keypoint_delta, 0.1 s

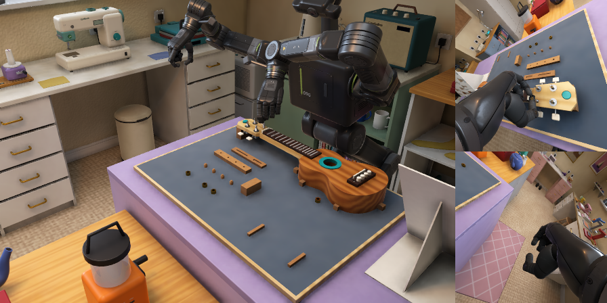R -176 508 1490, 0 100 0, -76 0 -65, 10, tips 18 29 107, 18 65 107, 6 44 74, -10 40 66, -22 39 59. L 113 591 1191, 0 100 -1, 34 0 94, 5, tips 17 -33 107, 19 -60 108, 7 -45 65, -10 -42 58, -21 -41 52. Base. Camera 686, 0 51 86, 100 1 0

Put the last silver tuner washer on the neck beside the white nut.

R500500500503500503496500497t500500499i500500500m500500500r500500500l500500499 L501502500498500497501500505t500497499i500503498m500500500r500500500l500499499 B500500500
